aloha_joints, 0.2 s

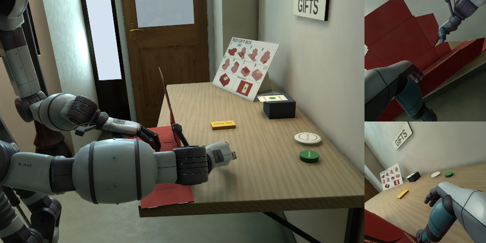R joints 38 26 -24 67 95 -60 -11, 719 -123 47, -29 78 -55, 94 35 1, 82, tips 19 7 152, 30 109 155, 6 110 154. L joints 5 14 -41 116 -34 -65 51, 498 -5 4, 31 2 -95, -95 -3 -31, 98, tips 21 2 153, 30 -118 154, 6 -115 154. Torso joints 552. Base. Camera 700 -1012 517, -4 93 -36, 100 2 -7
[0.090, 0.250, -0.708, 2.032, -0.586, -1.130, 0.882, 0.82, 0.021, 0.002, 0.153, 0.030, -0.118, 0.154, 0.006, -0.115, 0.154, 0.657, 0.448, -0.422, 1.178, 1.662, -1.046, -0.191, 0.69, 0.019, 0.007, 0.152, 0.030, 0.109, 0.155, 0.006, 0.110, 0.154, 0.552, 0.000, 0.000, 0.000]

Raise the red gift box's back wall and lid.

[0.108, 0.250, -0.701, 2.014, -0.522, -1.145, 0.858, 0.84, 0.021, 0.002, 0.153, 0.030, -0.118, 0.154, 0.008, -0.119, 0.156, 0.661, 0.447, -0.421, 1.173, 1.662, -1.046, -0.193, 0.69, 0.020, 0.007, 0.152, 0.030, 0.109, 0.154, 0.006, 0.110, 0.154, 0.552, 0.000, 0.000, 0.000]
